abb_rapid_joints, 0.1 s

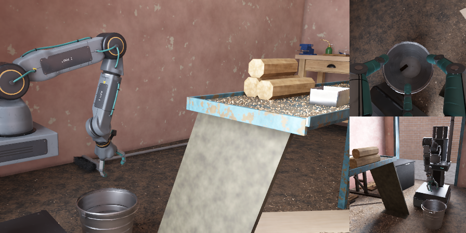R joints 3 67 129 -18 -56 130, 490 80 440, 43 38 -82, 11 -92 -37, 91, tips 0 -54 147, 46 27 147, -46 27 146. Torso joints 274. Camera -293 -1243 970, 64 74 -20, 76 -65 3
MoveAbsJ [2.9,67.2,129.4,-18.1,-56.0,130.0], vmax, fine, tool0;
g_MoveTo 91.3;
Set_thumb [0.0,-53.9,146.6];
Set_index [46.3,26.8,146.5];
Set_middle [-46.4,27.1,146.4];
Set_torso [274.3];

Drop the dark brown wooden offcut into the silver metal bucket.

MoveAbsJ [3.7,64.9,131.7,-18.6,-56.4,130.2], vmax, fine, tool0;
Set_thumb [0.0,-54.0,146.1];
Set_index [46.2,27.0,147.0];
Set_middle [-46.8,27.1,146.4];
